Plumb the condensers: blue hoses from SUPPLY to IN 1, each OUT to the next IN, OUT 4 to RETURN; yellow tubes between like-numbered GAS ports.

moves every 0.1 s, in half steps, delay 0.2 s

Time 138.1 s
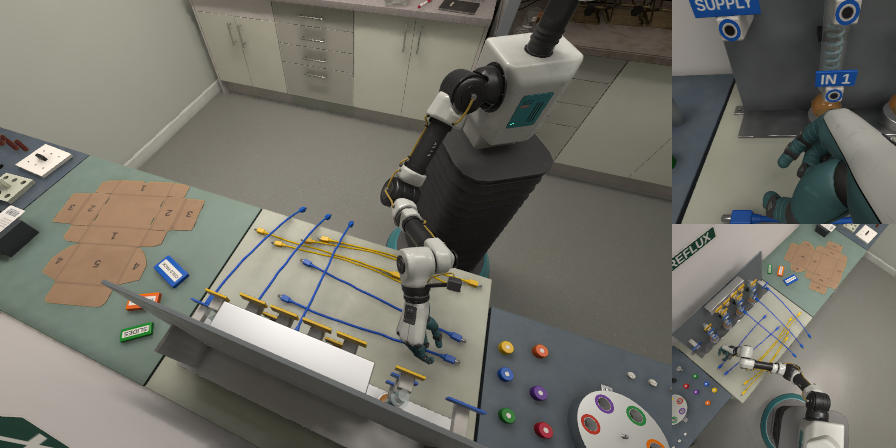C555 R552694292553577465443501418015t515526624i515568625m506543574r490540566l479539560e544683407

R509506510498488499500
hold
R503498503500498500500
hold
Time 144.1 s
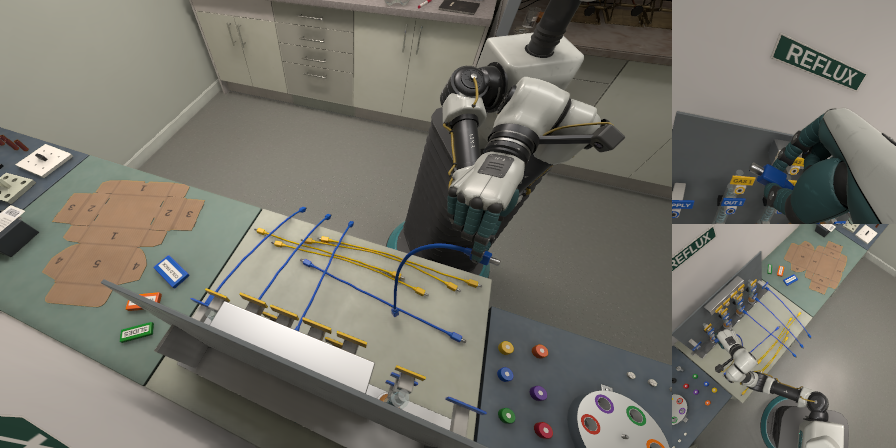C555 R549596307485584448432453444003t517533624i519558625m507545562r490543556l478542550e578643362

R503536587499536508500i505473486
R499552587502538505500
R497564586503540503500
R492574577502538501500
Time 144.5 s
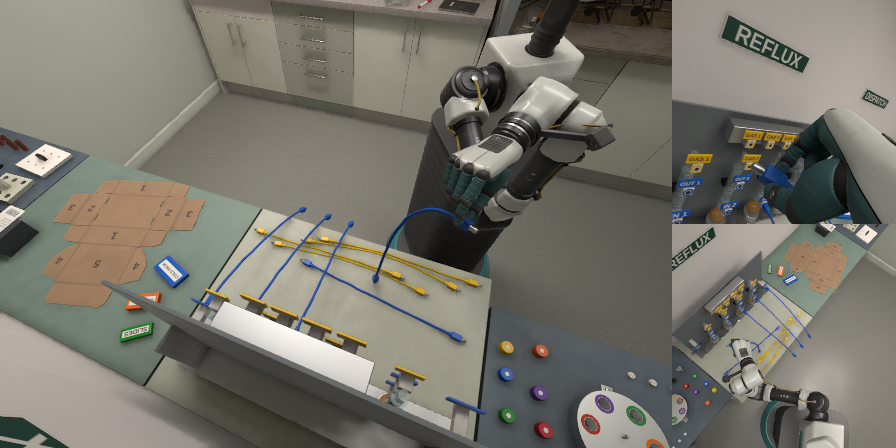C555 R548602325466581452423447464003t518533624i516558625m507545562r490543556l478542550e589651364

R489582565500536500500
R481592544496536498500
R476600520493534497500
R468596493490526493500
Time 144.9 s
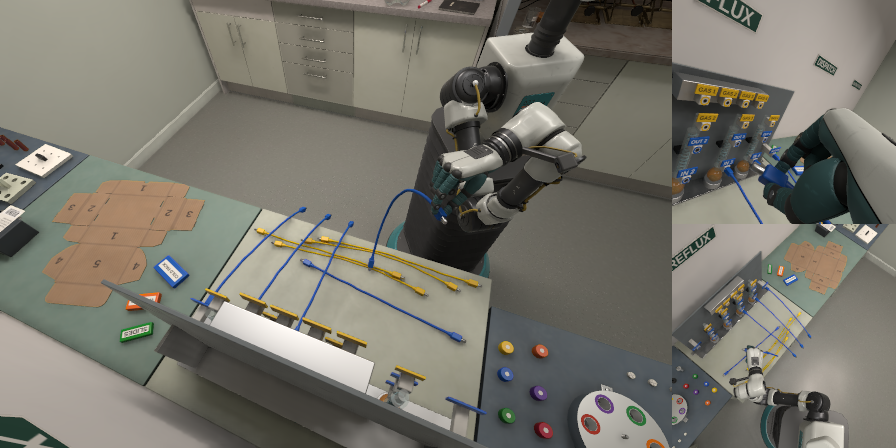C555 R546619341455581463416447486003t518533624i516557625m507545562r490543556l478542550e593667374

R464590469486520492500
R459586454483516488500
R457582448482512486500
R453576449483512484500
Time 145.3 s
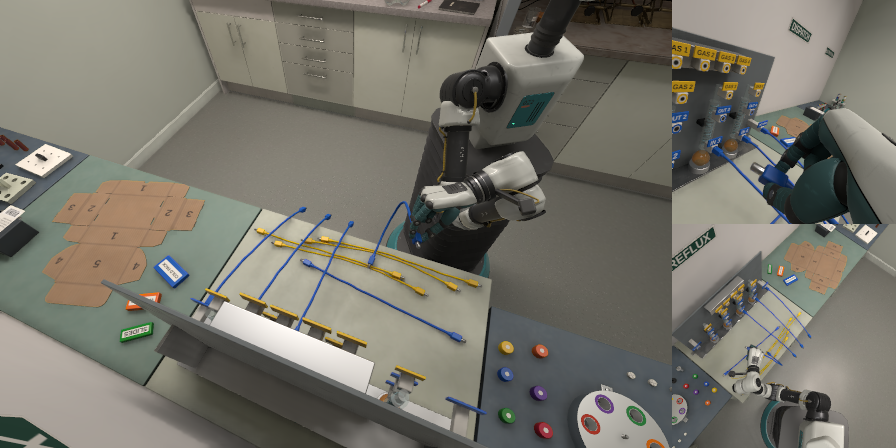C555 R538640337452580465413451507003t518533624i516557625m507545562r490543556l478542550e582682388

R450572450482512481500
R448572449483514479500
R446572450483514479500
R440572452482516477500
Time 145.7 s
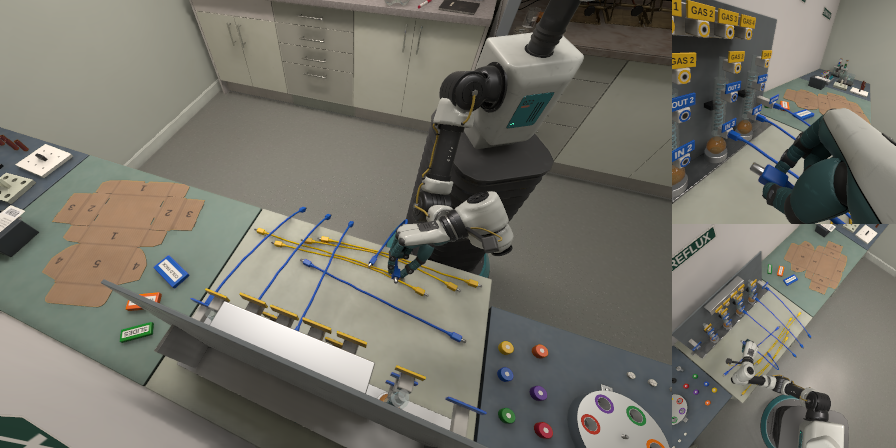C555 R527657325459581458409464520003t519533624i516557625m507545562r490543556l478542550e568685394

R438570453482516477500
R439566451484516478500
R441564450486514476500
R446556450487510479500t499528488
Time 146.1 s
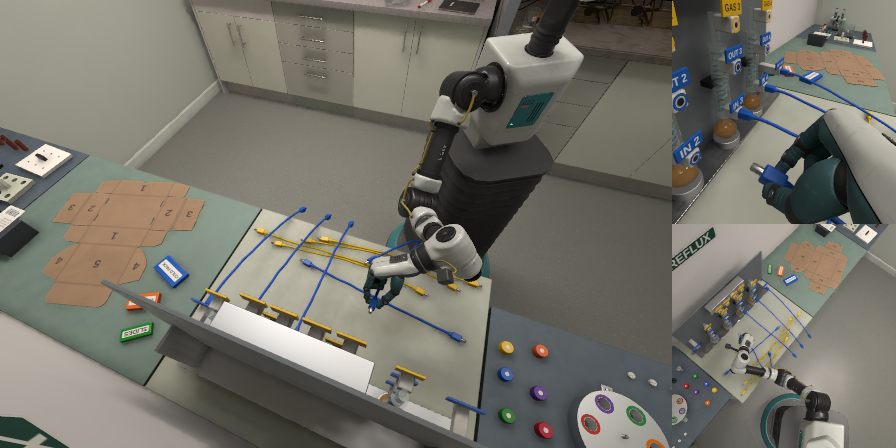C555 R514674314467582453408483534003t519533624i516557625m507545562r490543556l478542550e558683395

R453546449489508484500
R467528451
R482510457
R493500466
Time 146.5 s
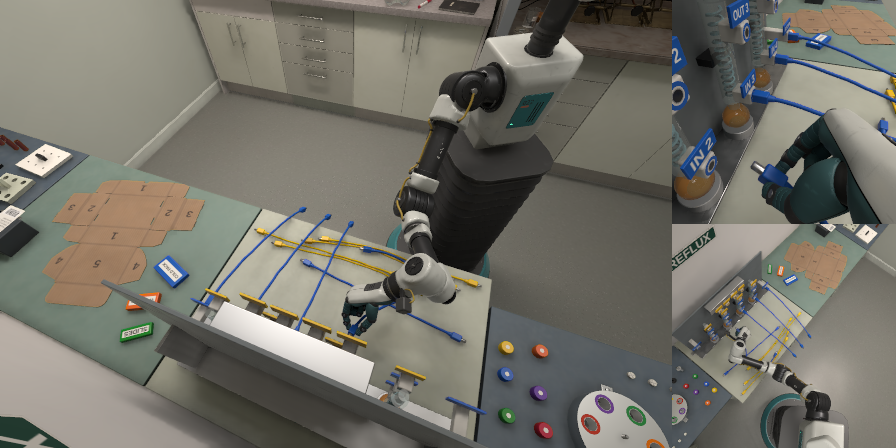C555 R503686303475582449410499543003t520533624i516557625m507545562r490543556l478542550e553677391

R496494479498500499500
R499494488t497528488
hold
hold
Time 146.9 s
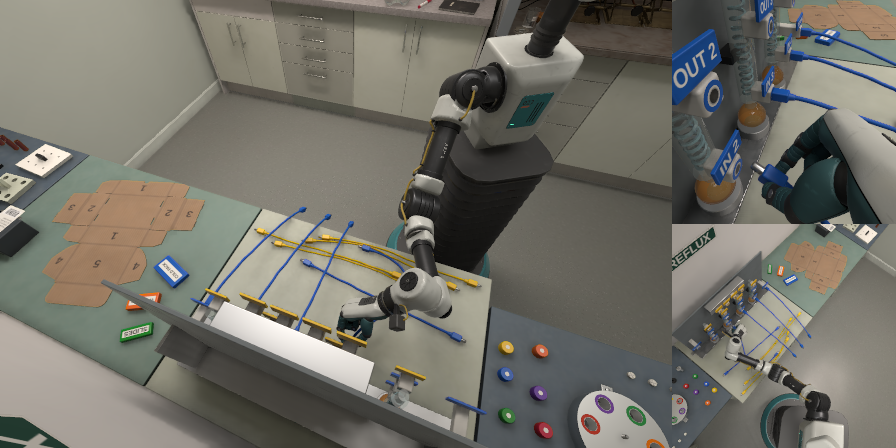C555 R501687296475582449410499543003t520533624i516557625m507545562r490543556l478542550e555673385

hold
hold
hold
hold
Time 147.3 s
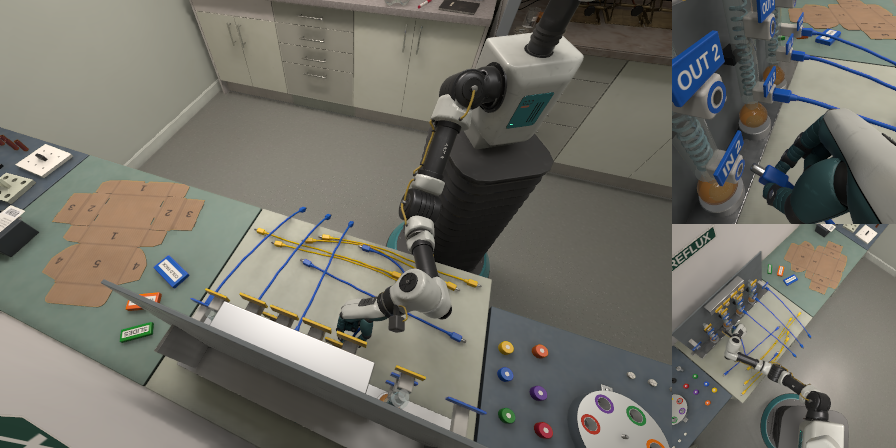C555 R500687296475582449410499543003t518533624i516557625m507545562r490543556l478542550e555672384

R516484498499496502500t499530486i506471485
R534474493498490504500t499532485i506470484
R551464488498486505500
R564458484498484505500i506469483
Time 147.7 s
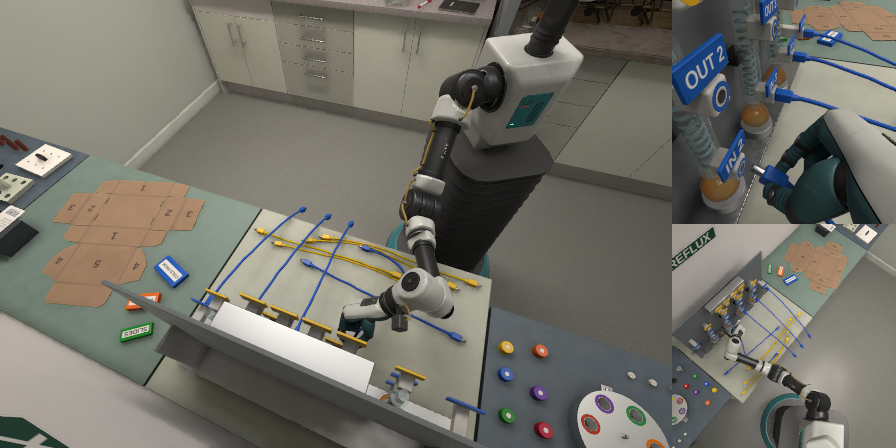C555 R502686295475582448409499541003t518533624i516557625m507545562r490543556l478542550e556672384

R567450482497482507500
R565448481499480508500
R565446481499480506500
R562442484498482505500
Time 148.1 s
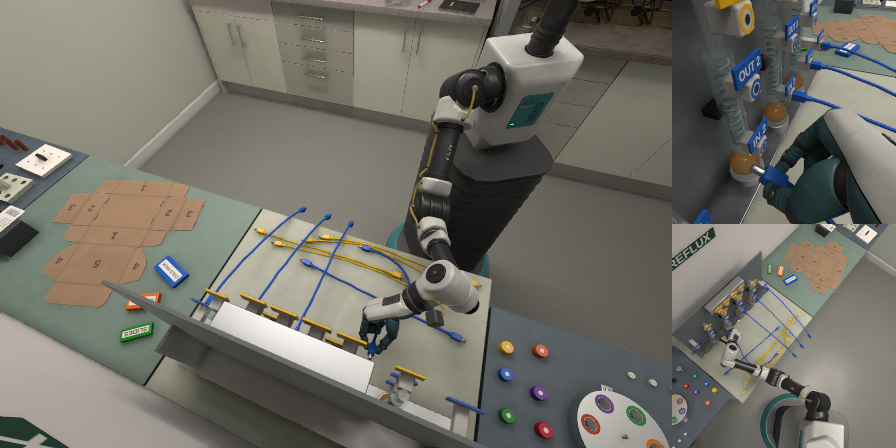C555 R515677291478580444405495530003t518533624i516557625m507545562r490543556l478542550e562674383

R557438486498482505500
R556434487498482505500
R552430492499484508500
R549428498499486508500
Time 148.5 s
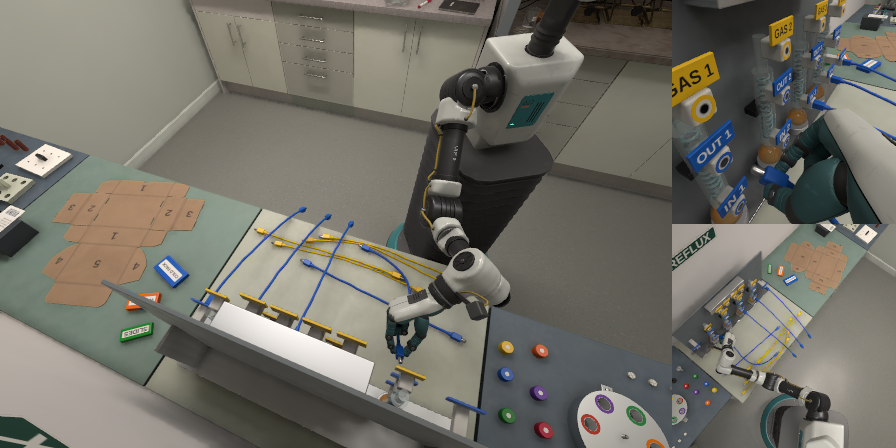C555 R528665287483578440402491516003t518533624i516557625m507545562r490543556l478542550e569673380

R542424503498488510500
R535422511498490510500
R527420518498492510500
R521418527498494510500
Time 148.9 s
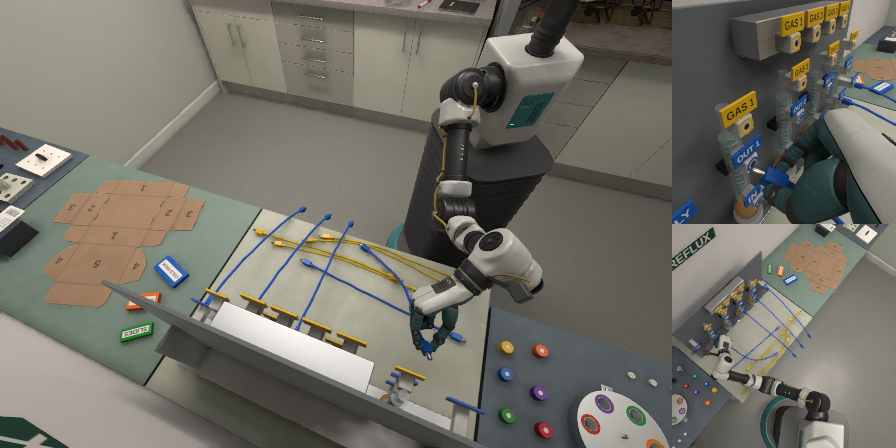C555 R538650286484577438401485507003t517533624i516557625m507545562r490543556l478542550e576670376

R513420534500496511500
R507422538500498511500
R502426545499502513500
R496428549497504512500
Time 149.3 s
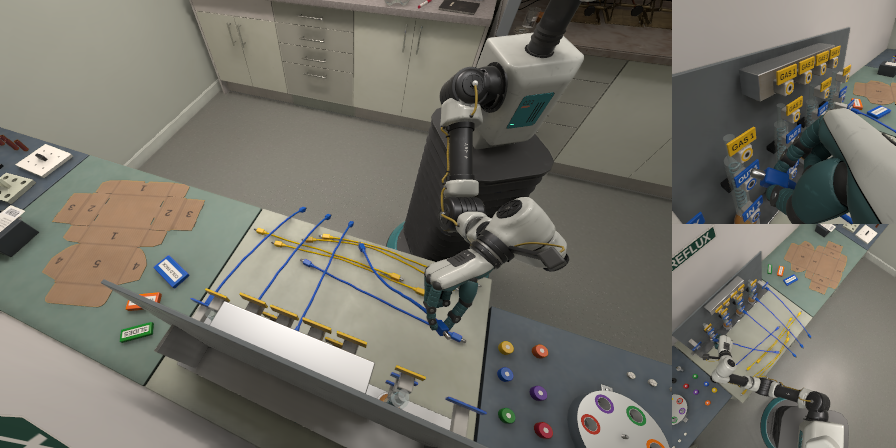C555 R541634292480575436403477503003t514533624i517557625m507545562r490543556l478542550e580666373

R492432553498504510500t505532485
R491434555500506509500
R489436559500508509500
R489440561500508511500t507532485
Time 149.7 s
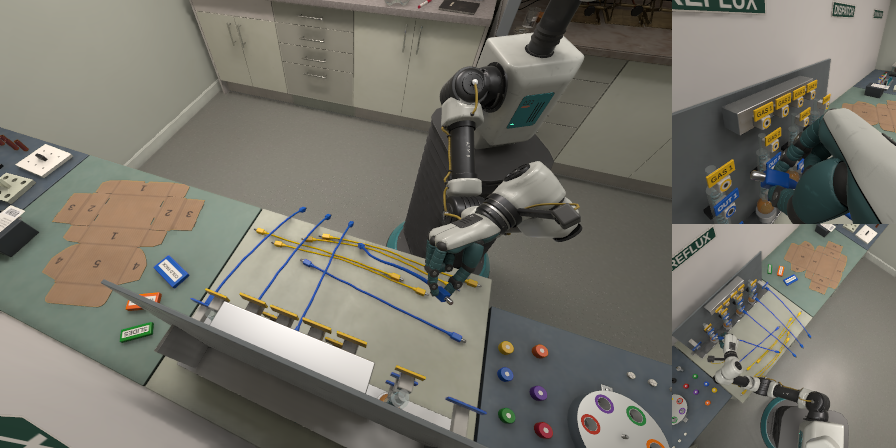C555 R540619302473572436405470506003t513533624i517557625m507545562r490543556l478542550e581662370

R488442562498508510500
R487444564499508508500
R489444565500508509500
R490446568500508509500
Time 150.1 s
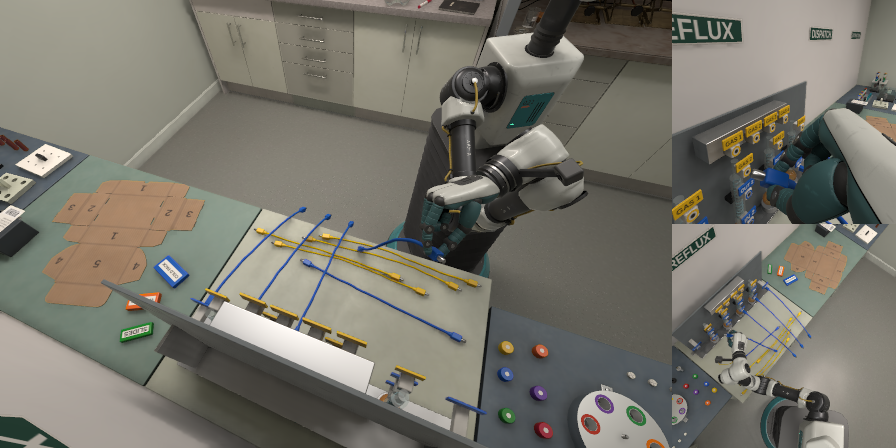C555 R536607315465569437408463512003t515533624i517557625m507545562r490543556l478542550e580658368

R490446568500510509500
R490448568500510509500t506533485i506470484
R492446568498510510500
R494448567500510511500
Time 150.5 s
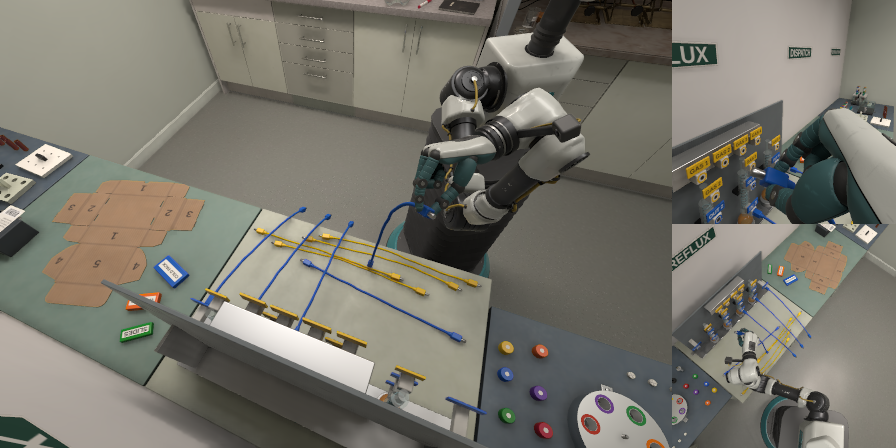C555 R533596329456567440411458517003t516533624i517557625m507545562r490543556l478542550e578653365

R499450563500510509500
R498454558500508509500
R501466542499506506500t499532485i506470484
R502478525
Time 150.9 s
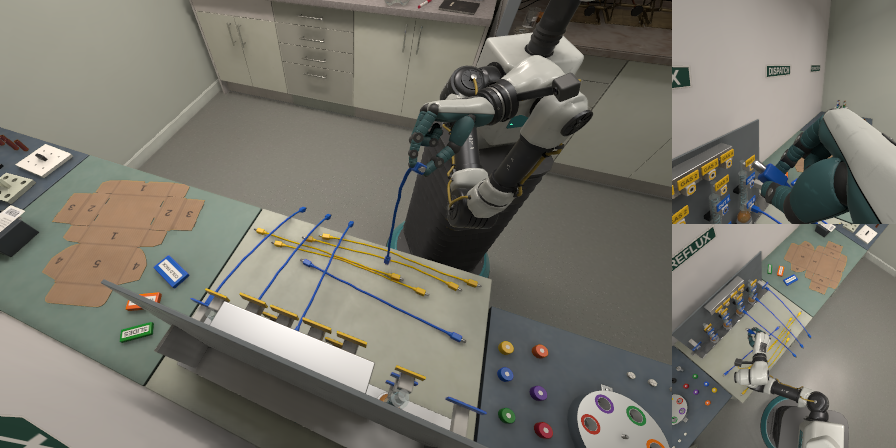C555 R531586343448564443416452524002t521533624i516557625m507545562r490543556l478542550e578646362

R501488512
hold
R501496503500502500500
R503496503t497532485
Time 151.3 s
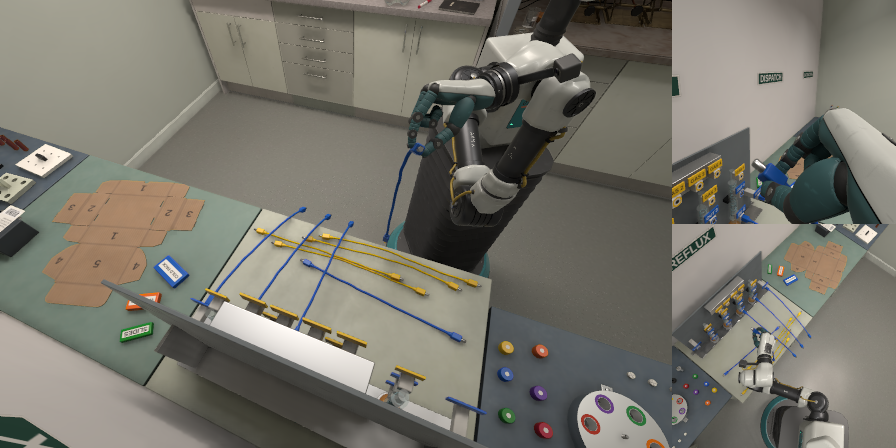C555 R531582347445562444417450525002t521534624i516557625m507545562r490543556l478542550e579642361

hold
hold
hold
hold
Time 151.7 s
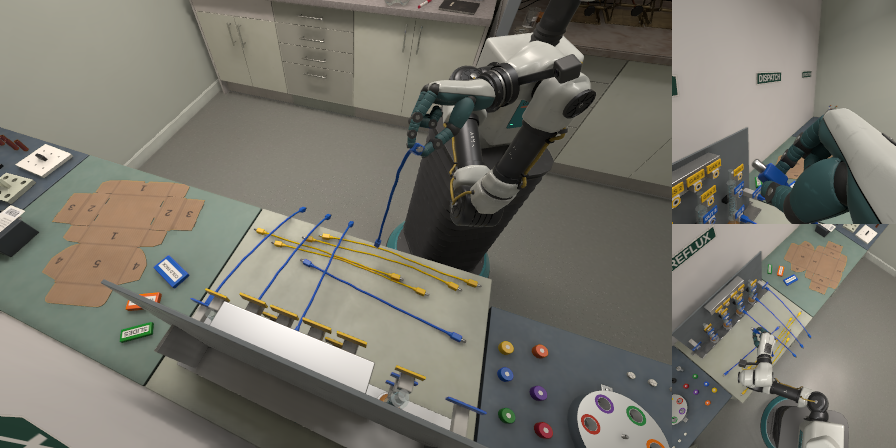C555 R531582347445563445417450526002t521534624i516557625m507545562r490543556l478542550e579642361

hold
hold
Rt496532485i506469483
hold
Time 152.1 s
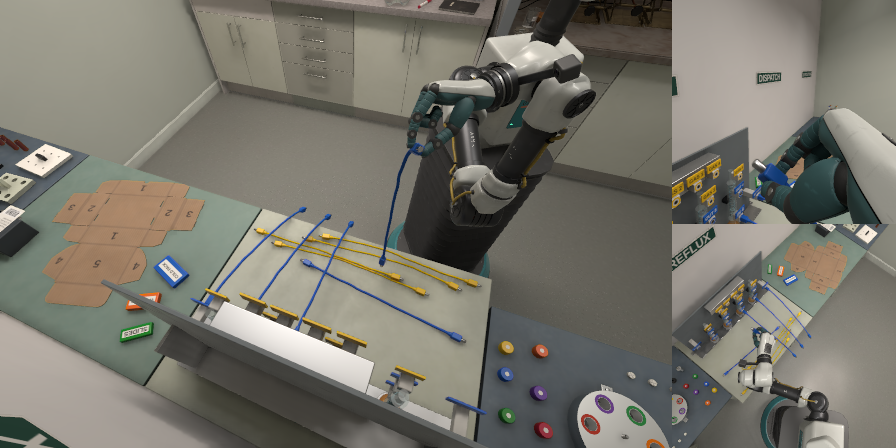C555 R531582347445563445417450526002t521534624i516557625m507545562r490543556l478542550e579642361

hold
hold
hold
hold
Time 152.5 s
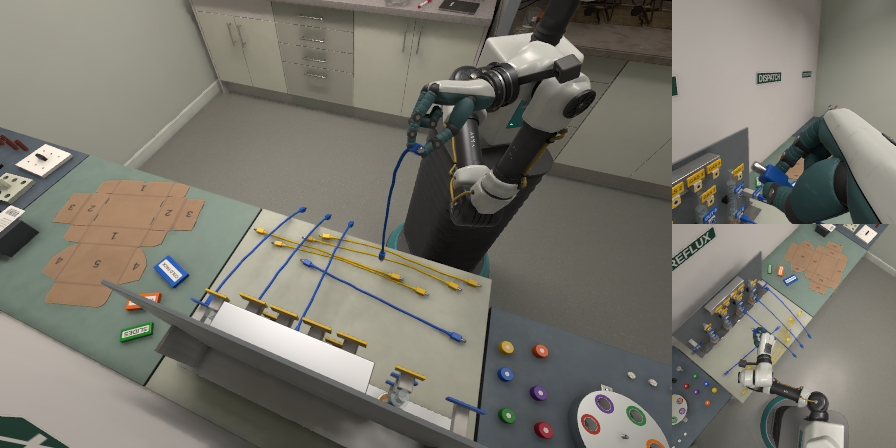C555 R531582347445563445417450526003t519534624i516558625m507545562r490543556l478542550e579642361

hold
hold
hold
hold
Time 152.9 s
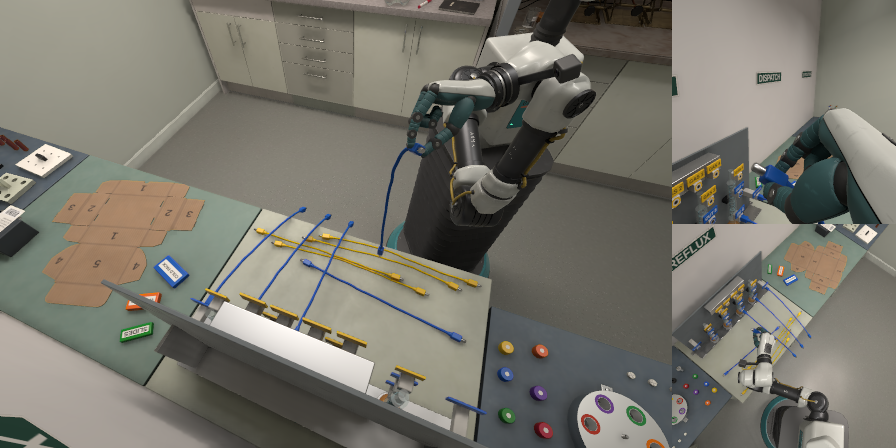C555 R531582347445563445417450526003t518534624i516558625m507545562r490543556l478542550e579642361

hold
hold
hold
hold
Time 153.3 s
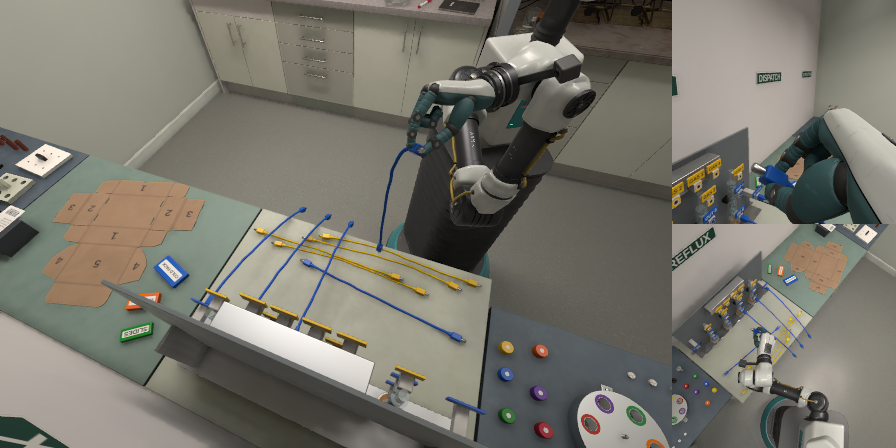C555 R531582347445563445417450526003t516534624i516558625m507545562r490543556l478542550e579642361

hold
hold
hold
hold
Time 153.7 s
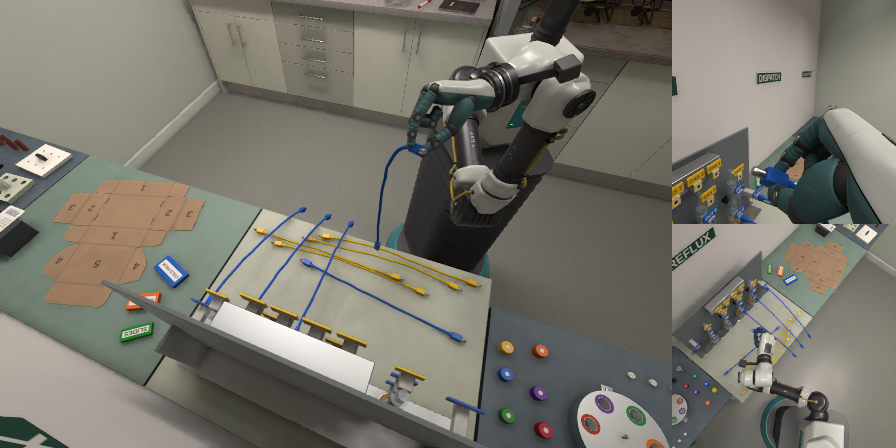C555 R531582347445563445417450526002t513534624i517558625m507545562r490543556l478542550e579642361

Rt507531486
hold
hold
hold
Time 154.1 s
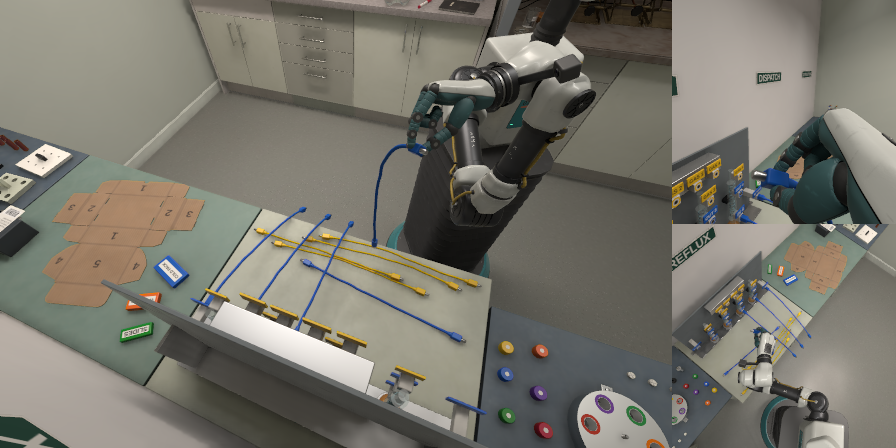C555 R531582347445563445417450526002t512534623i517558625m507545562r490543556l478542550e579642361

Rt508531485
hold
hold
hold
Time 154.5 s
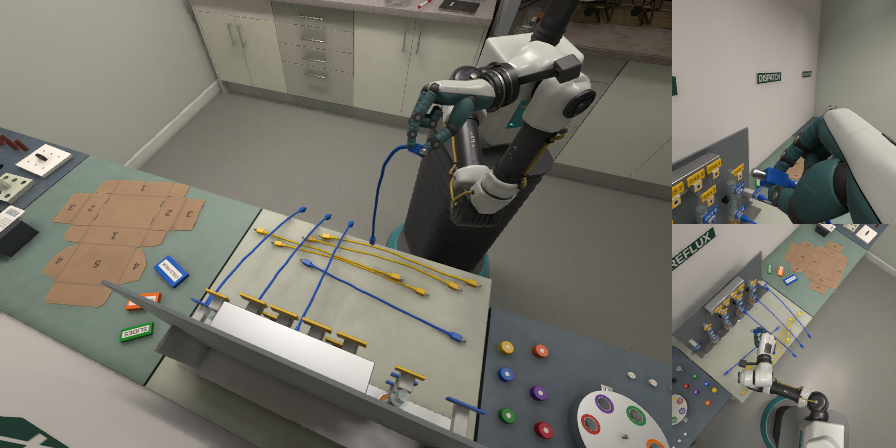C555 R531582347445563445417450526003t514534624i517558625m507545562r490543556l478542550e579642361

hold
hold
hold
hold
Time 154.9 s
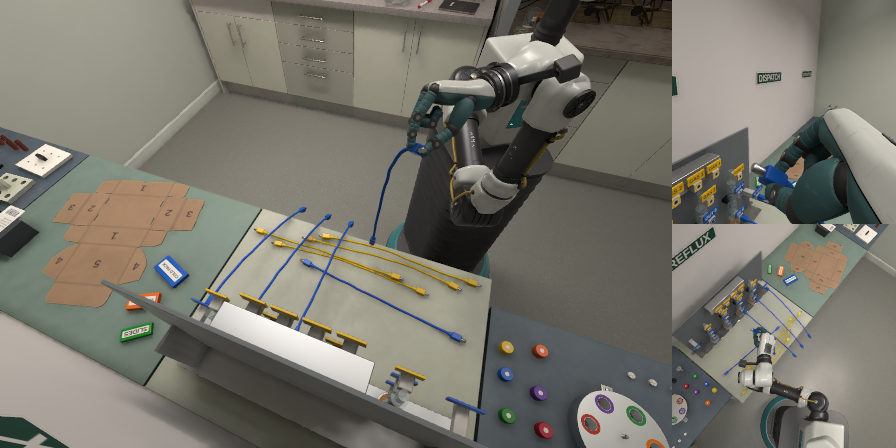C555 R531582347445563445417450526003t517533624i517558625m507545562r490543556l478542550e579642361

hold
hold
hold
hold
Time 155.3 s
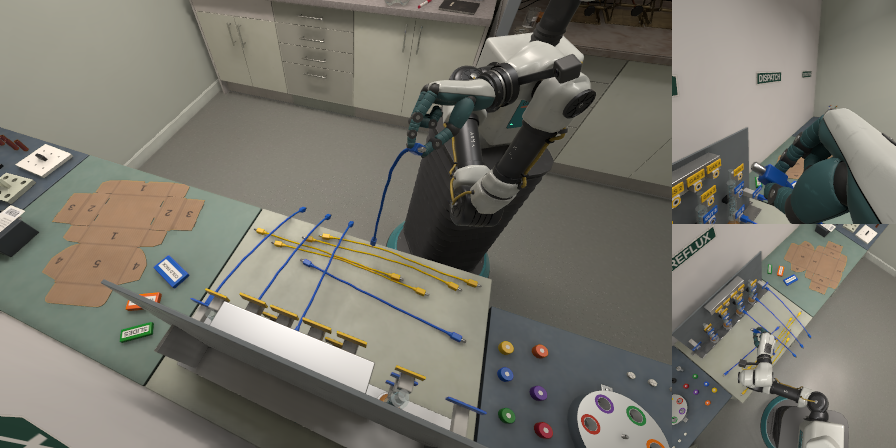C555 R531582347445563445417450526003t518533624i517558625m507545562r490543556l478542550e579642361

hold
hold
hold
hold
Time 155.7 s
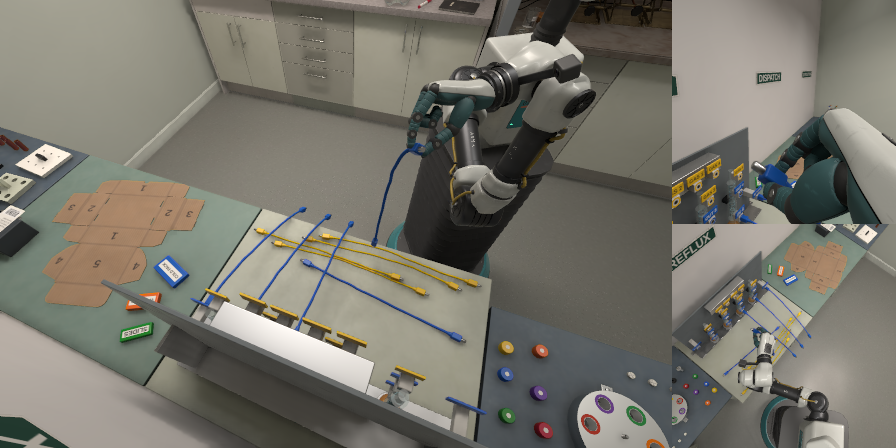C555 R531582347445563445417450526003t519533624i516558625m507545562r490543556l478542550e579642361

hold
hold
hold
hold
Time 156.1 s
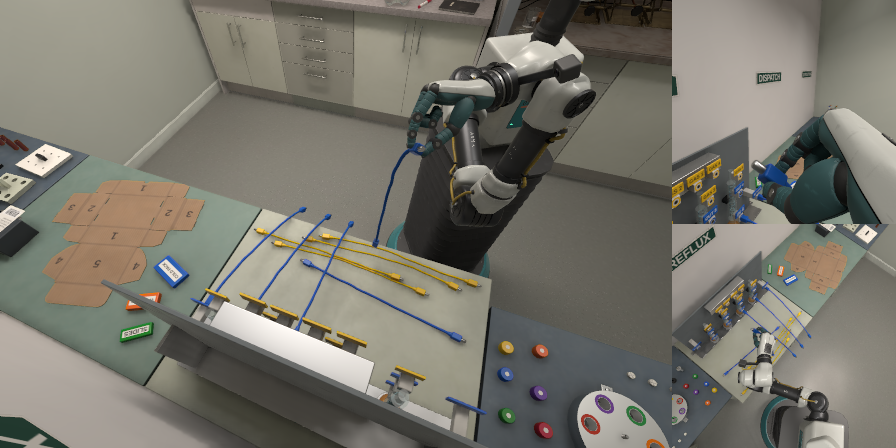C555 R531582347445563445417450526003t519534624i516558625m507545562r490543556l478542550e579642361

hold
hold
hold
hold
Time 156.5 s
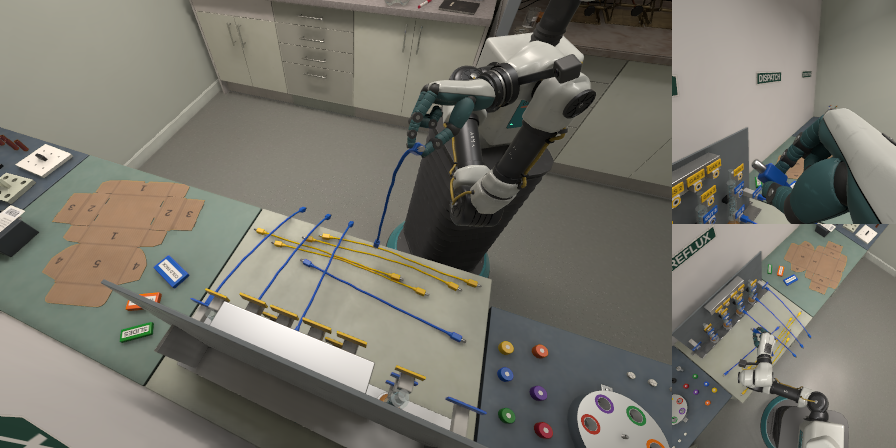C555 R531582347445563445417450526003t520534624i516558625m507545562r490543556l478542550e579642361

Rt499531485i506469483
hold
R504496506
R508494521502502501500
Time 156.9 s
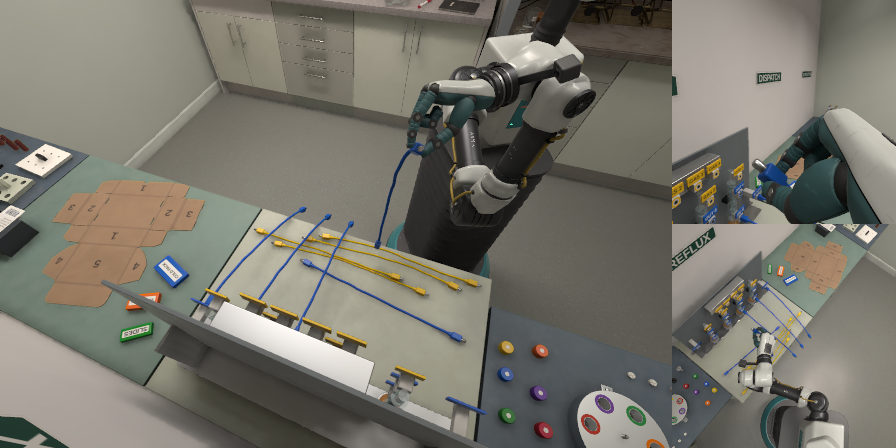C555 R531582347445563445417450526002t520534624i516558625m507545562r490543556l478542550e579642361

R515490540504506502500
R521484555504508500500
R525484563506510501500t498531486
R527488569506510501500
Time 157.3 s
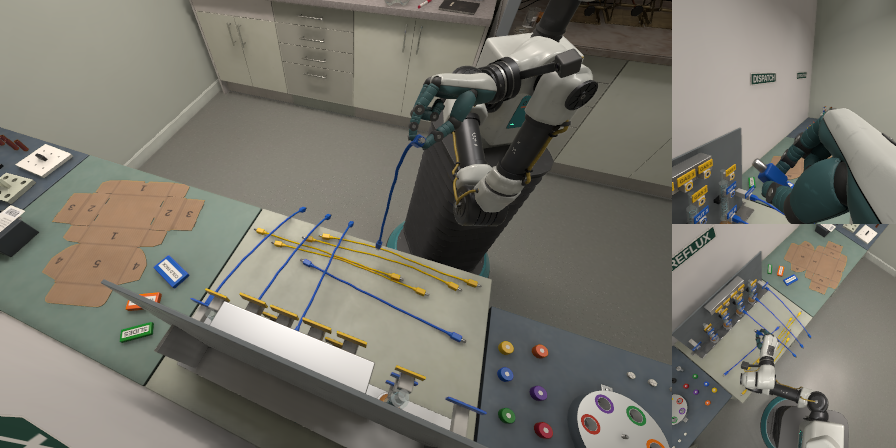C555 R532581352443563447418449527002t520534624i516558625m507545562r490543556l478542550e581641361

R527494569508510501500
R526506564508510501500
R524522561505510502500t497531485
R519540550506508501500
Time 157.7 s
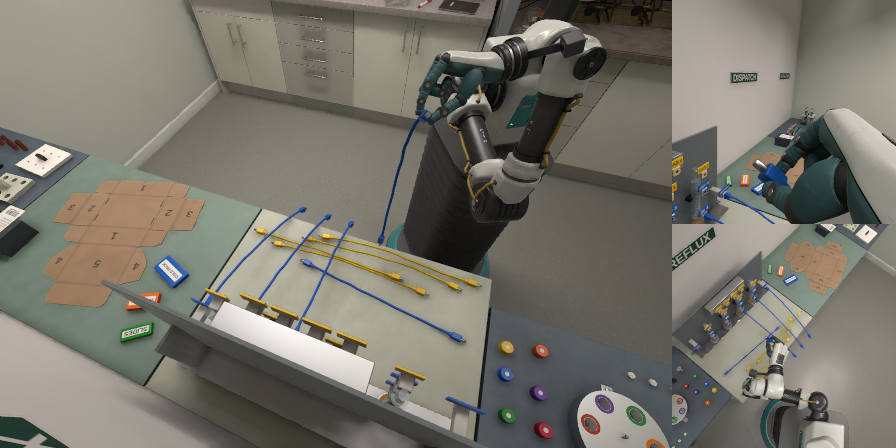C555 R537580367439565454421448531002t520534624i516558625m507545562r490543556l478542550e588636359

R517552540506508501500
R514560528506506501500
R510566517504506500500
R505566509503504499500
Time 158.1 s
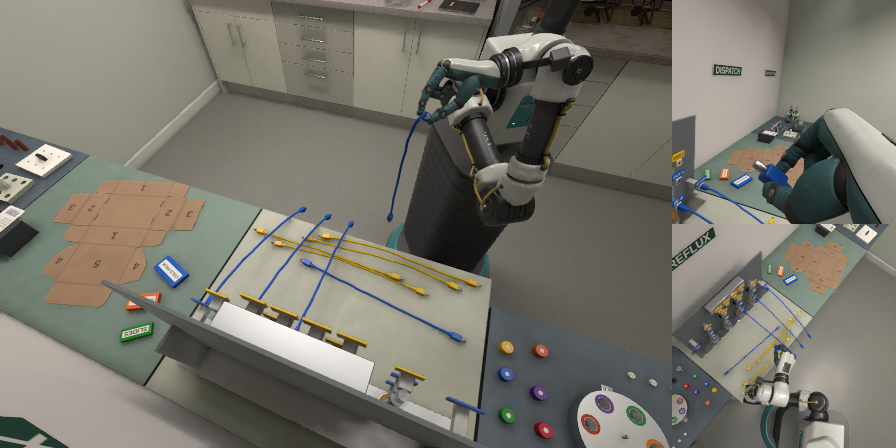C555 R541590376436566461423446533002t519534624i516558625m507545562r490543556l478542550e595642362

R500568500503504499500
R497566488
R495564476500500500500t497531485
R491560461497498501500
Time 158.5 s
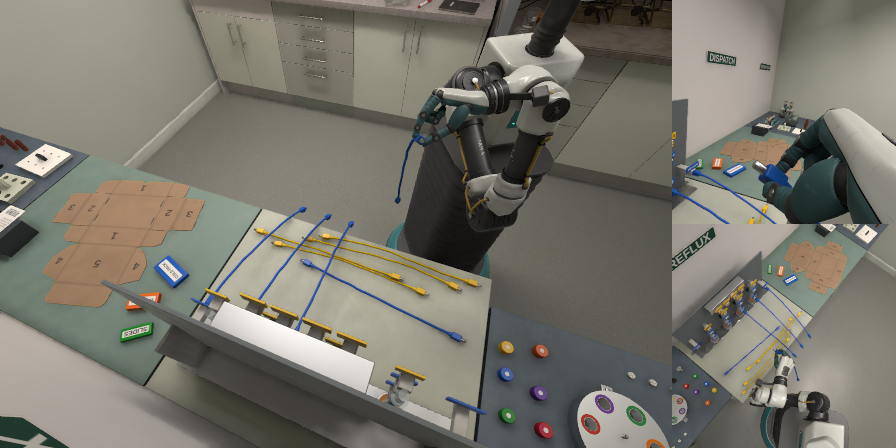C555 R541605377435567464424445534002t519534624i516558625m507545562r490543556l478542550e596659369

R488558449497498501500
R485552439496496500500
R482546433496496500500
R481542430495496498500
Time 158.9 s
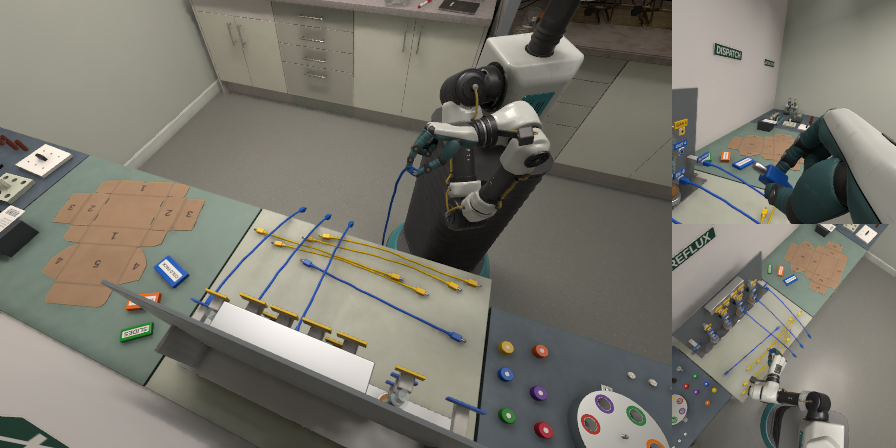C555 R538619367435566462424445534003t516534624i516558625m507545562r490543556l478542550e588677382

R479538429495494496500
R477536429493494495500
R474536430494496493500t505531486i506468482
R473536431495496491500
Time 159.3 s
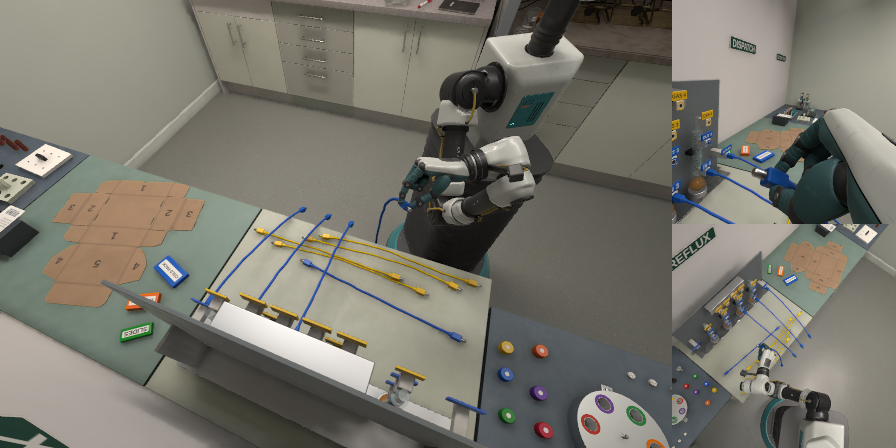C555 R533628351438566458422448533002t511534623i516558625m507545562r490543556l478542550e578683390

R472538431495498491500t509530486
R470538434494498489500
R467540437495498487500t510531487i505469483
R465542441495498487500
